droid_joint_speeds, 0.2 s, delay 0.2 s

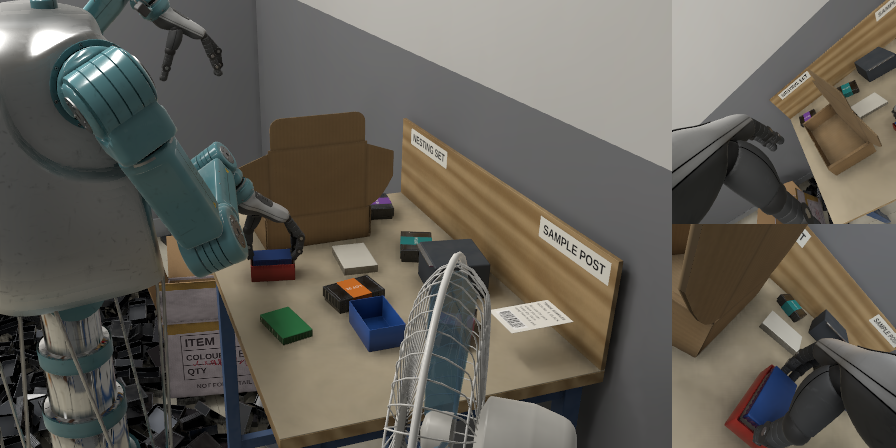R joints 29 -2 -62 88 -15 -102 85, 408 5 52, -1 -2 -100, 88 -47 0, 71, tips 15 4 124, 21 90 125, 4 91 125. L joints 52 60 -19 137 69 -104 46, 383 273 373, 0 0 -100, -99 14 0, 96, tips 15 12 123, 21 -106 124, 4 -106 125. Torso joints 420. Base. Camera -270 -1186 713, 53 75 -40, 82 -58 0

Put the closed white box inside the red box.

[0.02, 0.01, -0.03, 0.00, 0.03, -0.01, 0.03, 0.22, 0.001, -0.007, 0.000, -0.001, 0.017, 0.000, 0.002, 0.016, 0.001, -0.01, 0.01, 0.01, 0.01, 0.01, 0.00, 0.00, 0.00, 0.000, 0.000, 0.000, 0.000, 0.000, 0.000, 0.000, 0.000, 0.000, 0.000, 0.000, 0.000, 0.00]
